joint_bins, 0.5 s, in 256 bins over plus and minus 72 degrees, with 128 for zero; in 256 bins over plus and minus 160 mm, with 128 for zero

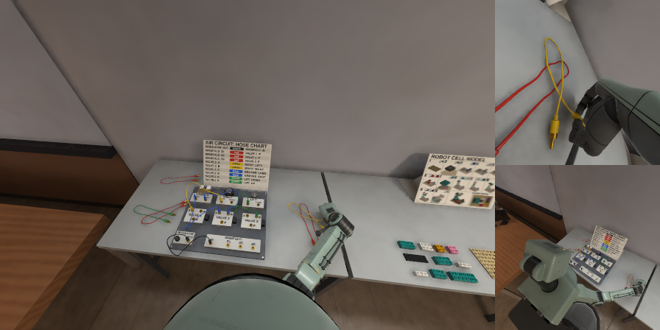R joints 43 21 72 23 -52 -68, 604 -411 19, 11 -39 -91, 99 16 5, 0, tips 21 41 128, 26 68 130, 8 52 78, -14 50 69. Torso joints 755. Base. Head 3 44. Camera 112 4 889, 72 4 -70, 5 -100 0

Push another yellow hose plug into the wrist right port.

128 128 132 127 125 130 0 128 123 131 127 133 132 128 129 127 128 130 127 128 128 128 128 128 128
